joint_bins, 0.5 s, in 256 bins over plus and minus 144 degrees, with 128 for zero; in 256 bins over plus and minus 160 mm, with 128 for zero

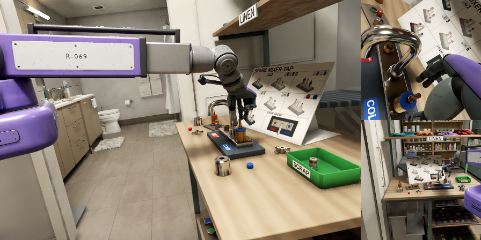R joints 18 82 93 28 -56 -51, 688 -118 116, 0 0 -100, 92 39 0, 50, tips 15 15 122, 24 80 123, 6 80 123, -9 31 78, -19 32 70. Torso joints 692. Base. Camera 180 -666 304, 45 87 -22, 87 -48 -13

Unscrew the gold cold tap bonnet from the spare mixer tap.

126 125 117 119 137 146 128 128 130 128 128 126 128 128 126 128 129 128 128 128 128 128 128 128 128 128
